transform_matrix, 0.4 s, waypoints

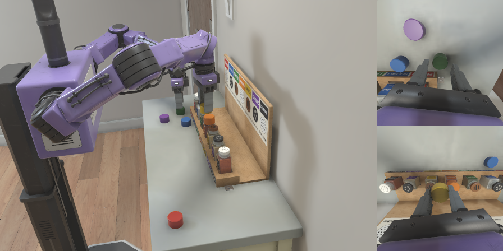R 505 -61 173, 0 1 -100, -18 98 1, 39. L 440 256 53, 0 0 -100, 16 99 0, 53. Base. Camera 340 -1089 660, 9 88 -47, 99 -13 -7
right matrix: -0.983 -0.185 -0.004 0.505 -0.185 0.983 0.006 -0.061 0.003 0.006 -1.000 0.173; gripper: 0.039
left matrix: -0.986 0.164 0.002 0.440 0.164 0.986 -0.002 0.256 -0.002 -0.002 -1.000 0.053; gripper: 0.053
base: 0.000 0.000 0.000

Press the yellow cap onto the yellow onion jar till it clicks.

right matrix: -0.983 -0.184 -0.004 0.522 -0.184 0.983 0.000 -0.092 0.004 0.000 -1.000 0.153; gripper: 0.029
left matrix: -0.986 0.164 0.002 0.441 0.164 0.986 -0.002 0.256 -0.002 -0.002 -1.000 0.053
